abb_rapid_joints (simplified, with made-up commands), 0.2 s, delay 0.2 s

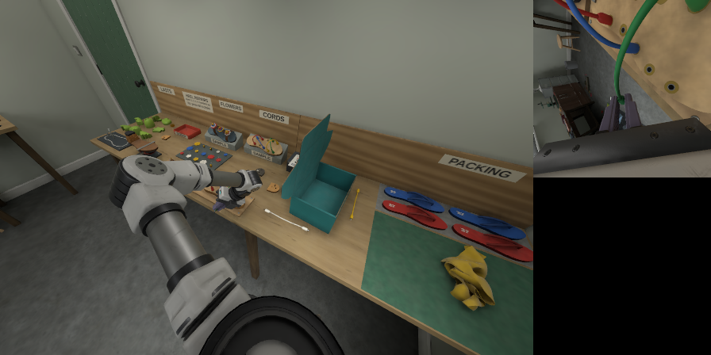R joints -51 106 126 102 109 88 110, 716 246 52, -4 70 -71, 29 -67 -68, 11. Torso joints 665. Base. Camera 253 5 663, 74 5 -67, 6 -100 0
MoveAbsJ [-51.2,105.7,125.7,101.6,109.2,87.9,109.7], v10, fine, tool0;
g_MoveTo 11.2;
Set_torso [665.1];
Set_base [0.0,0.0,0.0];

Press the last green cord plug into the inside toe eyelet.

MoveAbsJ [-58.1,108.2,118.8,108.5,111.9,83.9,105.0], v150, fine, tool0;
g_MoveTo 0.0;
